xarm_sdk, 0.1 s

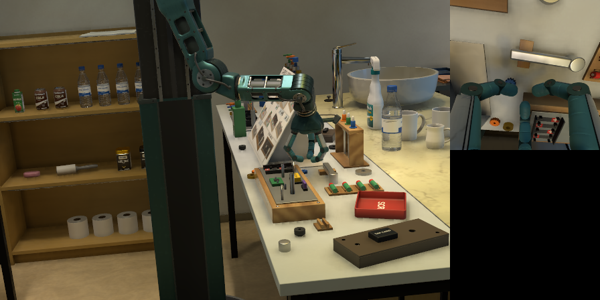R 150 379 866, 0 -1 -100, 91 -41 0, 27, tips 0 -22 137, 19 11 136, -19 11 137. Base. Camera 1811 30 1373, -96 6 -26, 8 99 -7
arm.set_servo_cartesian([149.7, 379.3, 866.0, 179.8, 0.6, 66.0])
arm.set_gripper_position(156)
arm.move_thumb(0.0, -22.3, 136.7)
arm.move_index(18.8, 10.8, 136.3)
arm.move_middle(-18.7, 10.8, 136.7)
base.move(0.0, 0.0, 0.0)

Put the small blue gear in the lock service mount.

arm.set_servo_cartesian([126.1, 373.9, 859.6, 180.2, 0.1, 65.7])
arm.set_gripper_position(158)
arm.move_thumb(0.0, -22.5, 136.8)
arm.move_index(19.3, 10.7, 136.4)
arm.move_middle(-18.7, 10.7, 136.7)
base.move(-0.1, 0.0, 0.0)
